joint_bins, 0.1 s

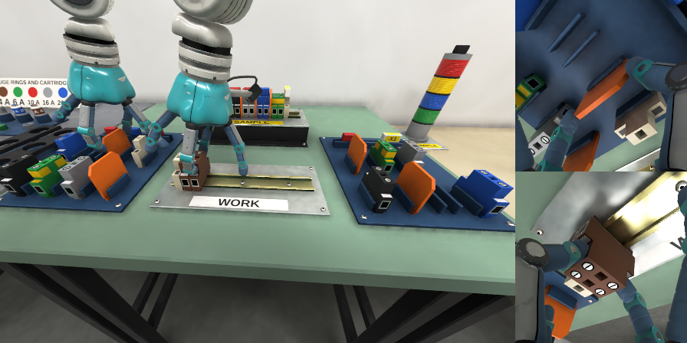R joints 104 6 -101 72 -68 50 76, 405 140 45, -1 25 -97, -100 -5 -1, 33, tips 0 -22 122, 75 0 122, 0 24 122, -75 0 122. L joints 89 63 -100 104 -92 77 62, 450 321 52, -1 24 -97, 100 6 0, 55, tips 0 34 123, 96 0 109, 0 -35 124, -92 0 112. Torso joints 454. Base. Head 7 36. Camera 162 11 207, 80 11 -59, 13 -99 0

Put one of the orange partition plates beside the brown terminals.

129 129 129 129 128 129 128 36 128 129 127 128 128 128 128 127 126 128 128 128 128 128 128 128 128 128 128 75 128 117 122 126 128 129 128 142 118 130 128 130 128 128 128 128 128 128
